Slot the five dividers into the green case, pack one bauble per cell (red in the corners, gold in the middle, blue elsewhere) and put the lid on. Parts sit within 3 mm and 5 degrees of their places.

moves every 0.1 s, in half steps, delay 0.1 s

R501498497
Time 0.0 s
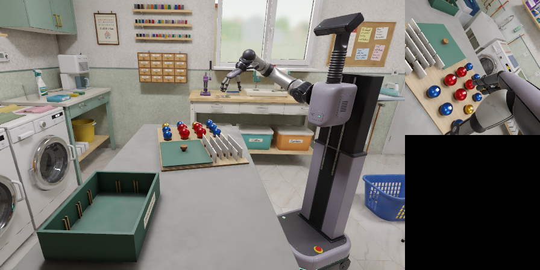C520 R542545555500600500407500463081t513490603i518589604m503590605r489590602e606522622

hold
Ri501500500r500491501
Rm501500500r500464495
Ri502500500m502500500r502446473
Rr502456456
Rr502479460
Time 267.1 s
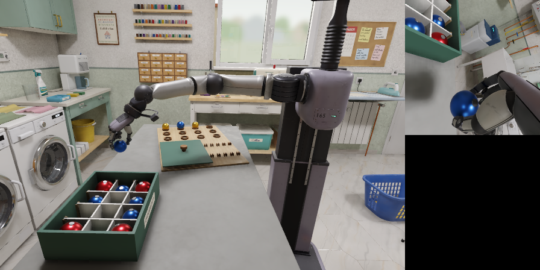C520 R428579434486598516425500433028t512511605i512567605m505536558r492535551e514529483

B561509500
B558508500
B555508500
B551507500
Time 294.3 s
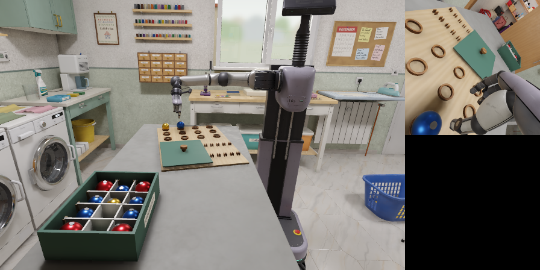C520 R469583564500600500512500401035t513507605i512571606m505536563r492534555e536534599

B485498500
B493499500
hold
hold
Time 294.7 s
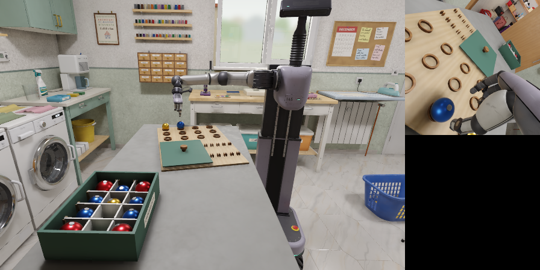C520 R469583571500600500512500401035t513507605i512571606m505536563r492534555e536534607

hold
hold
hold
hold
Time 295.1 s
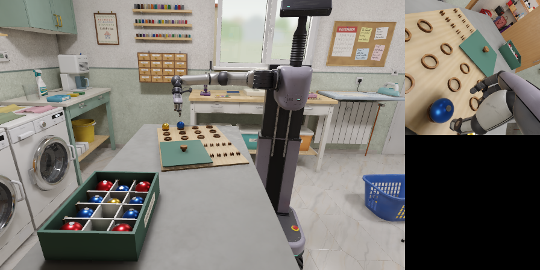C520 R469583571500600500512500401035t513507605i512571606m505536563r492534555e536534607

hold
R506518498
R506540500500502500500
R509562501
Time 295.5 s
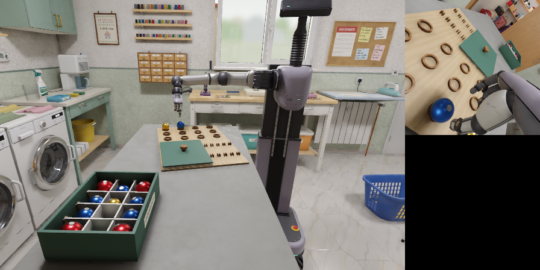C520 R469583571500600500512500401035t513507605i512571606m505536563r492534555e536535607

R506572500
R506568498
R504556499
R503536497
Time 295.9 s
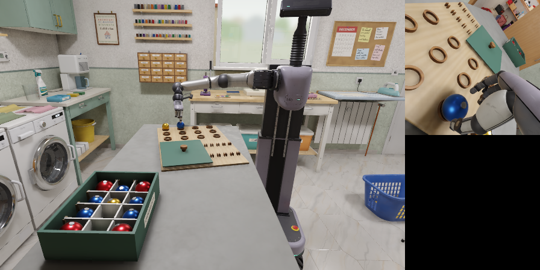C520 R470594571500600500511500401035t513507605i512571606m505536563r492534555e536539607

R502518499
hold
Rt500503500i500497500
Rt500504500i500496500
